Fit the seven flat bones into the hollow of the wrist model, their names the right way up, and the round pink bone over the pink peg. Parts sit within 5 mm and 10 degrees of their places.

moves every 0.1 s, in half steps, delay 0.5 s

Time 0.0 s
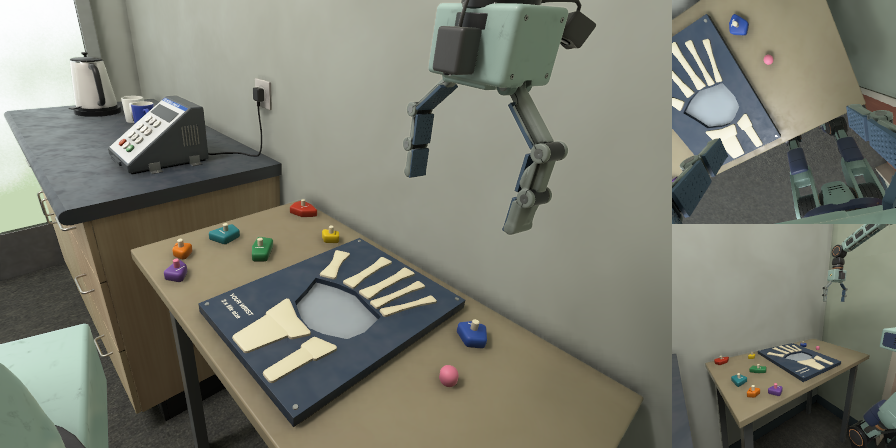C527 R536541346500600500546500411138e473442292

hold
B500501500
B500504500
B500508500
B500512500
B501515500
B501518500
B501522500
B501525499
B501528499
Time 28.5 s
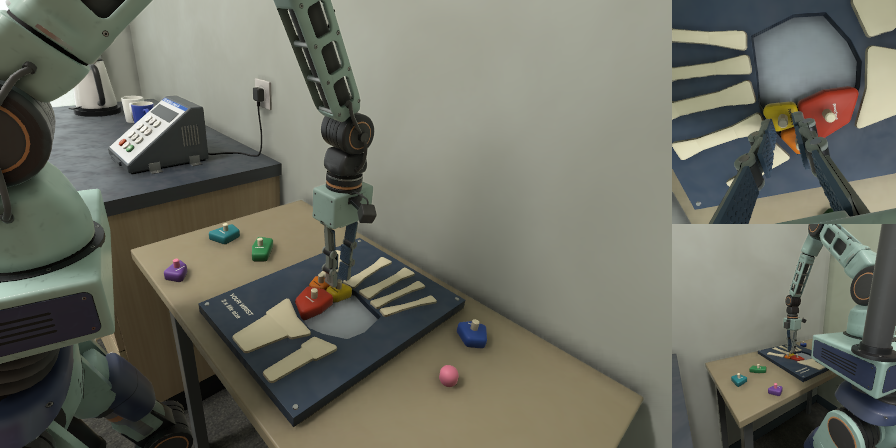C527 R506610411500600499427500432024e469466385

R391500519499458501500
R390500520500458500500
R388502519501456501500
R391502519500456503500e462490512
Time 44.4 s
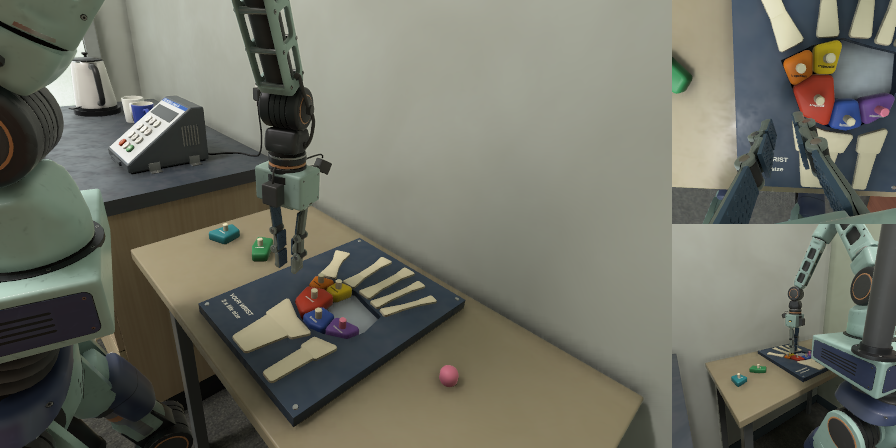C527 R481602410500600499586499449024e461455373

R432500587e480520553
R431500588e480522553
R431502588e475524554
R432504587e474528555
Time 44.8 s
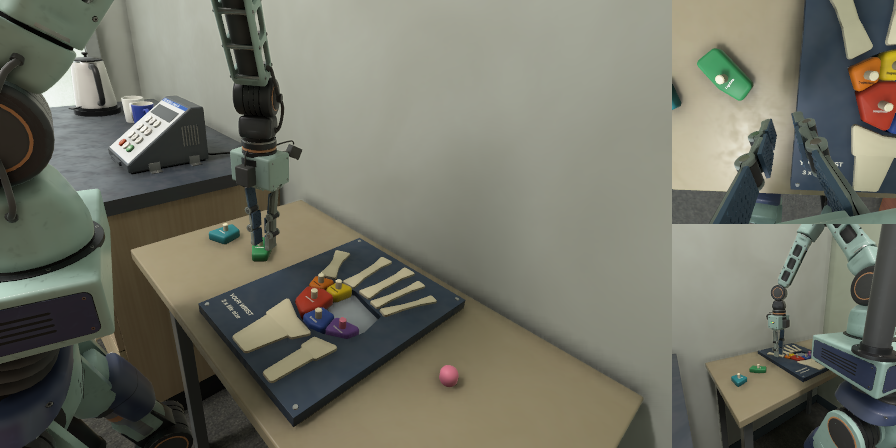C527 R466603429500600499586499448024e456457387

R440510577501502501500
R454518559
R471524536
R485522519
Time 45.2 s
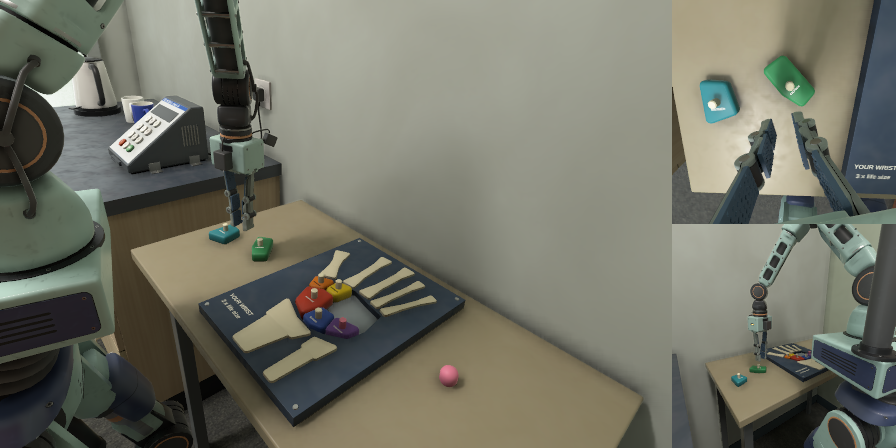C527 R451603449500600499585500448024e450460399

R495514507
hold
R500500500500500500500
hold
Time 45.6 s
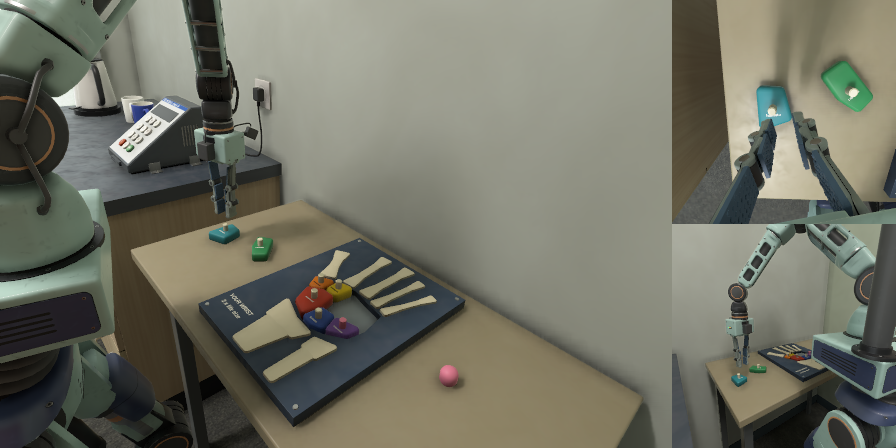C527 R439605465500600499585500447024e445467410

hold
R503512500500500500503
R506524500
R506530500500500497500
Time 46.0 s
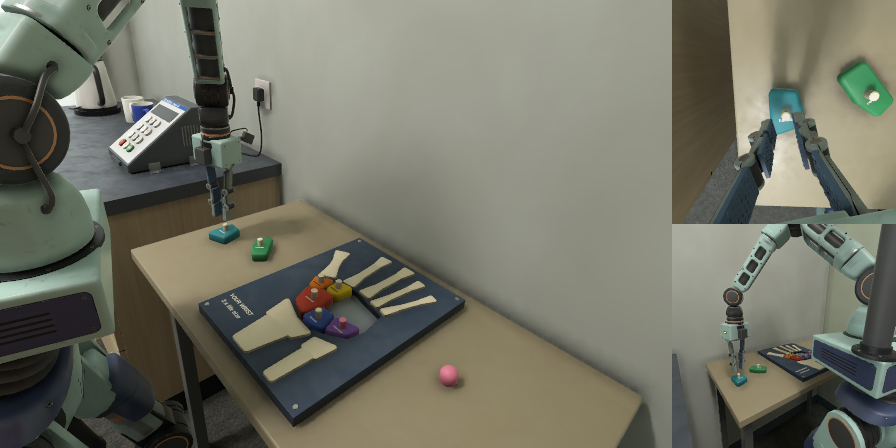C527 R437608468500600499585500447024e444469413

R503530500
R500526500
R503518500
hold
R500502500
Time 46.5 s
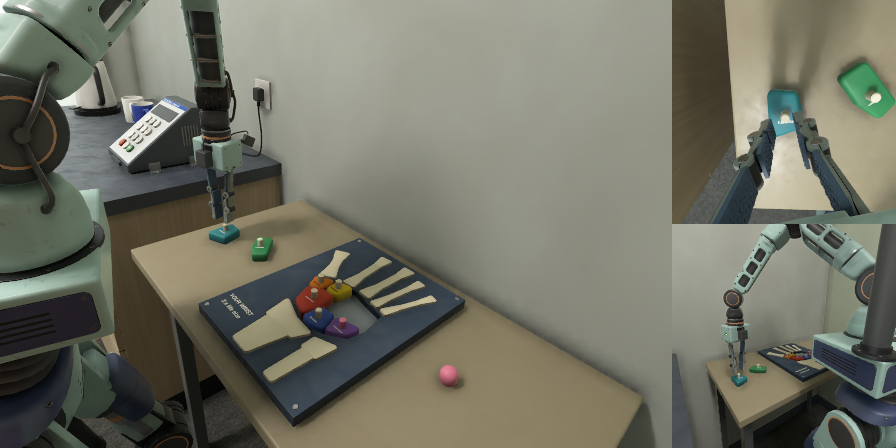C527 R437611468500600499585500447027e445471415

R499500499500500500480
hold
hold
hold
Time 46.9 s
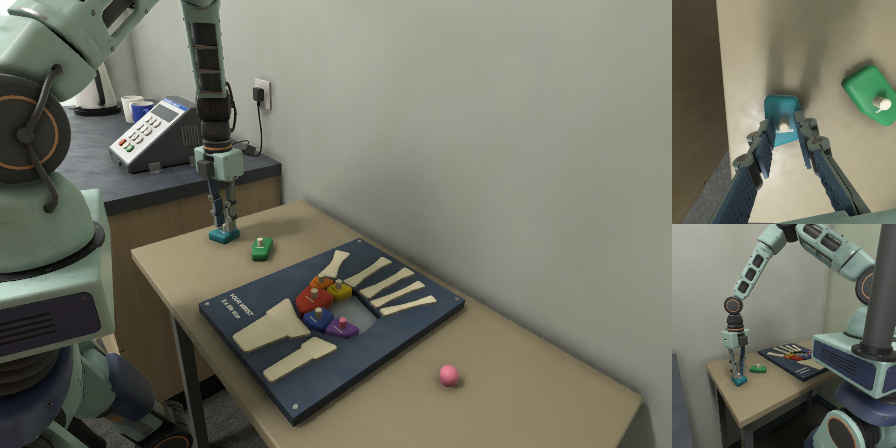C527 R438616468501600499585499447027e444474418

hold
hold
R500498500
R500486500
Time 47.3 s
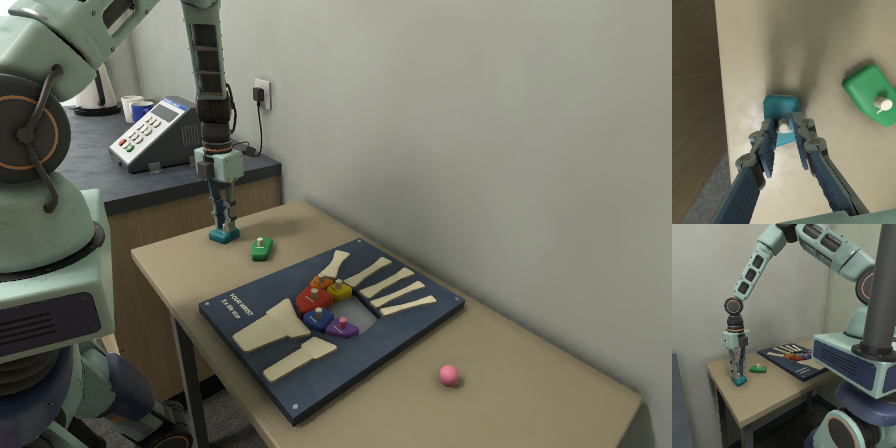C527 R438616467501600499585499447022e444474418

R500470500
R504446496
R513428488
R536436468
R557456447499502501500
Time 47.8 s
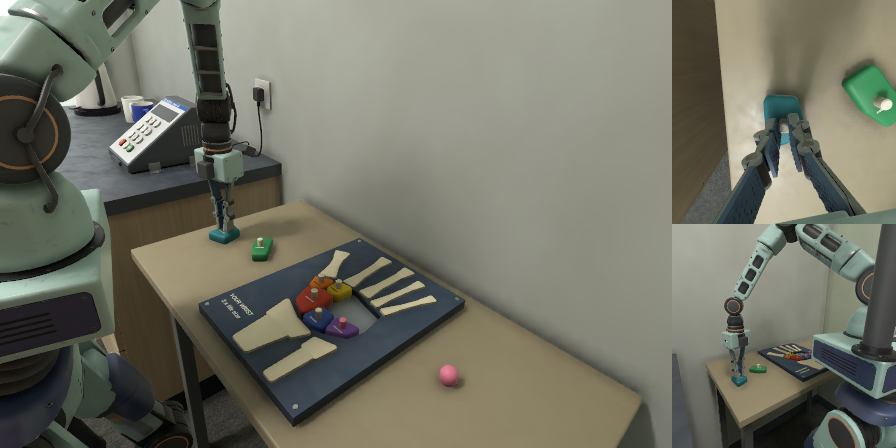C527 R438616467501600499585499447012e444474418

R571478435
R579492430500504500500
R581498428
R580500427499504499500
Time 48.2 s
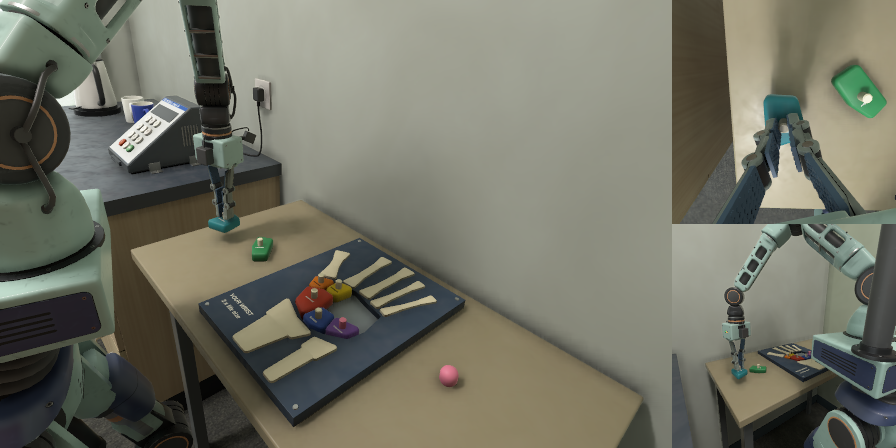C527 R439606467501600500585499447012e444467411

R580500427499504499500e534490448
R581500426499504499500
R581498426500504500500
R580498427500504500500
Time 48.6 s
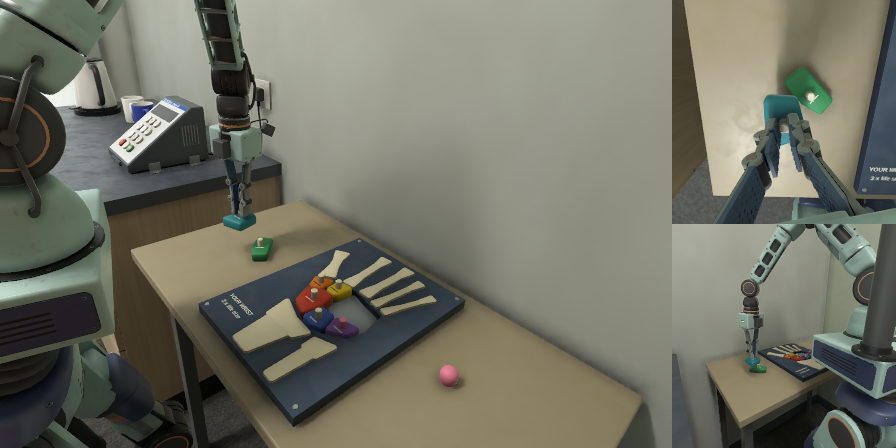C527 R453599453500600500584500445012e450460399

R580498427
R580500427499504499500
R580500427
R580498427499504499500
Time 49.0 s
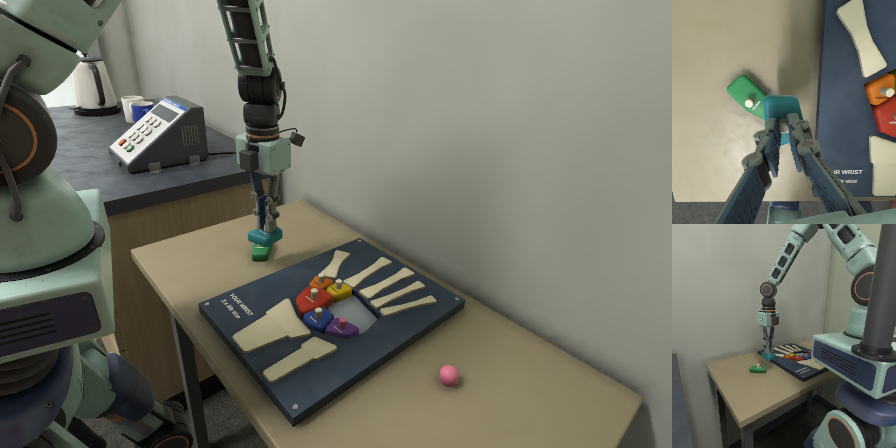C527 R470599437501600500582499443012e457458388

R580498427499504499500
R580500427499504499500
R578502428
R574506432500502500500
